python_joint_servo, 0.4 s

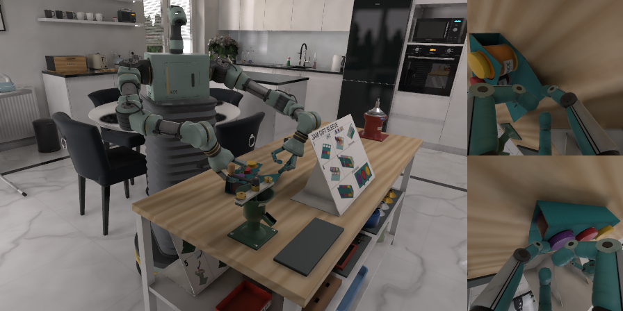R joints 71 14 -81 64 -100 70 87, 580 56 70, -2 59 -81, -41 73 55, 10, tips 0 0 146, 16 10 108, -17 10 108. L joints 54 47 -54 73 -120 103 93, 522 298 39, -7 -46 -88, -32 85 -42, 9, tips 0 0 147, 16 -10 108, -16 -10 109. Torso joints 364. Base. Camera 1528 -417 566, -84 41 -36, 43 90 3
right.servo_j([1.236, 0.247, -1.421, 1.124, -1.749, 1.227, 1.522])
right.gripper.move(0.010)
right.move_thumb(0.000, 0.000, 0.146)
right.move_index(0.016, 0.010, 0.108)
right.move_middle(-0.017, 0.010, 0.108)
left.servo_j([0.938, 0.821, -0.950, 1.276, -2.086, 1.797, 1.625])
left.gripper.move(0.009)
left.move_thumb(0.000, 0.000, 0.147)
left.move_index(0.016, -0.010, 0.108)
left.move_middle(-0.016, -0.010, 0.109)
torso.move(0.364)
base.move(0.000, 0.000, 0.000)

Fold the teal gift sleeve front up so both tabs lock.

right.servo_j([1.221, 0.236, -1.427, 1.101, -1.751, 1.219, 1.509])
right.gripper.move(0.026)
right.move_thumb(0.000, -0.025, 0.156)
right.move_middle(-0.016, 0.010, 0.109)
left.servo_j([0.945, 0.816, -0.948, 1.286, -2.081, 1.803, 1.633])
left.gripper.move(0.017)
left.move_thumb(0.000, -0.012, 0.139)
left.move_index(0.016, -0.009, 0.108)
